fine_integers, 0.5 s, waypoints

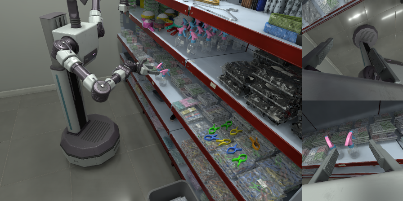R 571 125 920, 67 67 -31, 71 -71 0, 87. L 251 349 1166, 0 0 -100, 0 -100 0, 104. Camera 879 -1138 1592, -20 78 -59, 96 28 4
57142,12548,91974,-20667,-8537,-14956,8658,25097,34914,116620,31402,-17,-7,10400

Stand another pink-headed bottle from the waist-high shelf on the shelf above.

55788,13923,81648,-20800,-8392,-15120,8658,25093,34892,116625,31416,-15,1,10400
